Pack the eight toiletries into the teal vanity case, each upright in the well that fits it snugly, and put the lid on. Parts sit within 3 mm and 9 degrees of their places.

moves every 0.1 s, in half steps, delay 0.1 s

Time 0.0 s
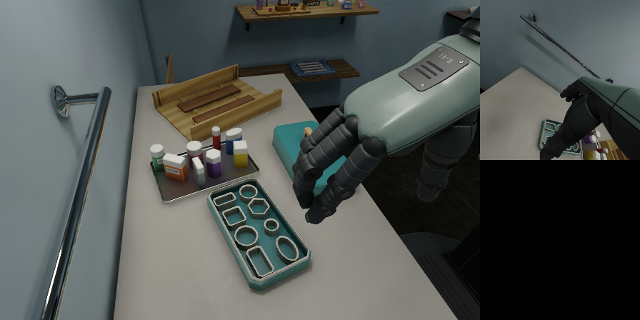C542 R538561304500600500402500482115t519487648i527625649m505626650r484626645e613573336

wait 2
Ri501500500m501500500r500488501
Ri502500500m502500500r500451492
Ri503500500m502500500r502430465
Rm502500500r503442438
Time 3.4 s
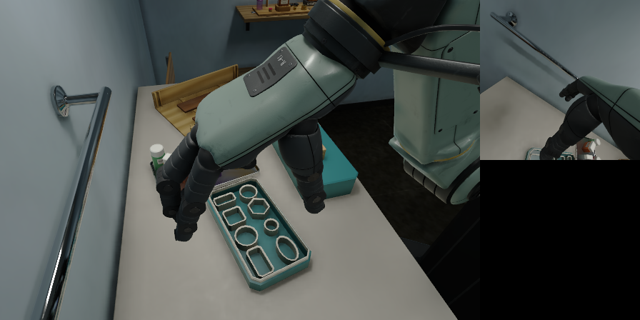C542 R504558298500600500402500482115t519487647i530625649m508626650r486548580e579571329

R500484500e502482501
R500496500
hold
hold
hold
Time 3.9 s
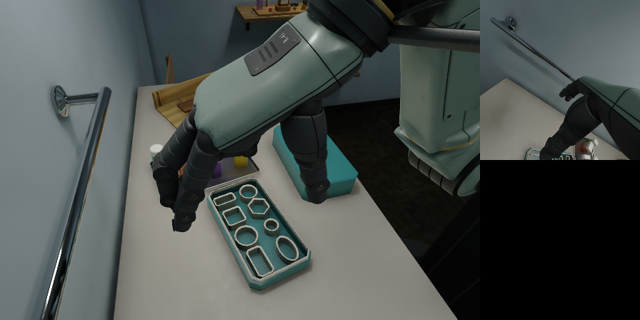C542 R504555298500600500402500482115t519487647i530625649m508626650r486548580e579566330

R500502511t500502501i500495501m500498500
R500508526t500505501i500492501m500494500
R499516549499500502500t500508501i500490500m500491500
R497524570t500511501i500490500m500490500
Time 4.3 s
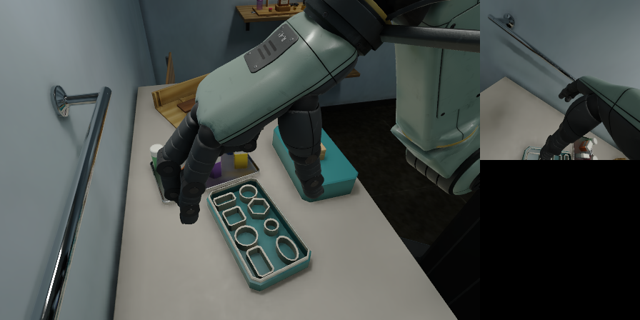C542 R504556302500600500402500483111t520490648i530618650m508621650r486548580e579567331

R497528585499502502500t500510501i500490500m500490500
R497530592i500490500m500490500
R498532594499502502500t500504498i500490500m500489500
R498532594t500503498i500496500m500489500
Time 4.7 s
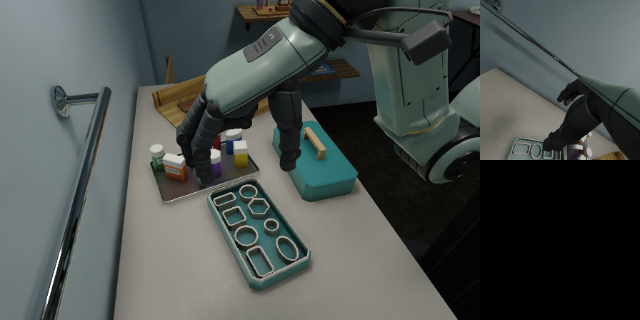C542 R503562321498600499401498483085t520502650i530604650m508608650r486548580e582574343

R498532594501502503500t500506499i500496500m500495500
R495532595t500508500i500496500m500495500
R498532594t500505500
R498530594499502502500t500505500
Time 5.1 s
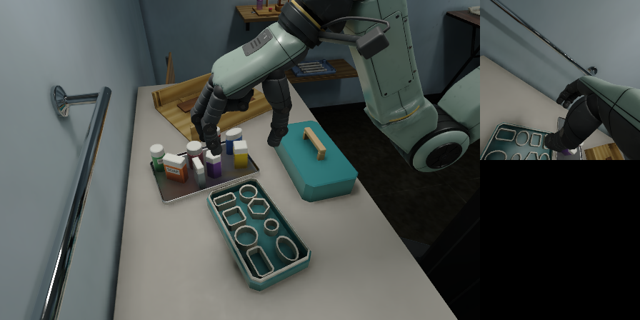C542 R503569342496600499401496484071t520509649i530598650m508599650r486548580e586580356

R498532594t500504500
R496532594501502503500t500503500i500499500m500498500r500501499
R498532594501502503500t500508500i500496500m500496500r500501497
R498530594501502503500t499500500i501500500m501500500r501500500
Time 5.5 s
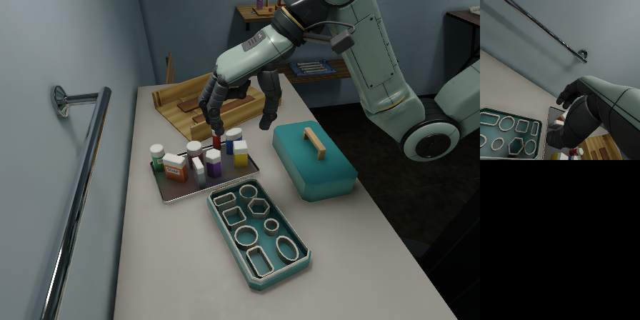C542 R502577363495600499401495485064t520514649i530597650m508597650r486548580e591584367

R498532594501502503500t499500500m500502500r500500501
R497534592t500498500i500502500
R498538588498502504500
R499544582
